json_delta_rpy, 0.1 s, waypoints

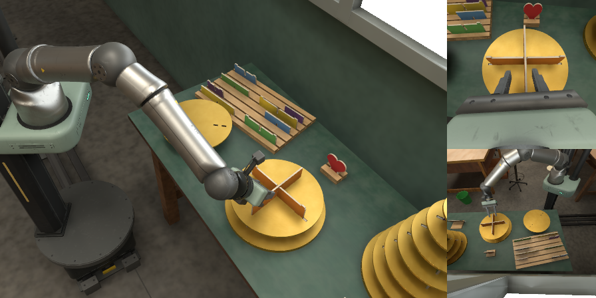R 694 -296 136, 52 43 -74, 68 -73 5, 44. Base. Camera 563 -940 1054, 2 65 -76, 100 -3 0

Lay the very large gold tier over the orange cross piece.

{"arm": {"position": {"x": -39.3, "y": 26.7, "z": -3.3}, "rotation": {"roll": -4.0, "pitch": -17.6, "yaw": 14.5}}, "base": {"forward": -0.1, "left": 0.2, "turn_left": 0.0}}
